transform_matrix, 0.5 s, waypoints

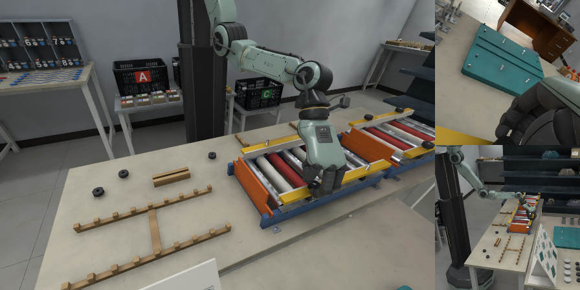R 666 337 115, 1 1 -100, 100 6 1, 20, tips 14 37 147, 32 75 149, 8 77 149, -14 51 67. Base. Camera 1017 83 487, -81 0 -59, -1 100 2
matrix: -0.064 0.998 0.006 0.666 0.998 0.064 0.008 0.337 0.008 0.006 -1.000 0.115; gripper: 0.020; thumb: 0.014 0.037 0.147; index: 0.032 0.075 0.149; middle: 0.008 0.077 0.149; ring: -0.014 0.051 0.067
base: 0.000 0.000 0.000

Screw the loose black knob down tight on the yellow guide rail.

matrix: -0.056 0.998 0.004 0.667 0.998 0.056 0.007 0.338 0.007 0.005 -1.000 0.115; gripper: 0.023; thumb: 0.014 0.036 0.147; index: 0.032 0.077 0.149; middle: 0.009 0.079 0.150; ring: -0.014 0.051 0.068
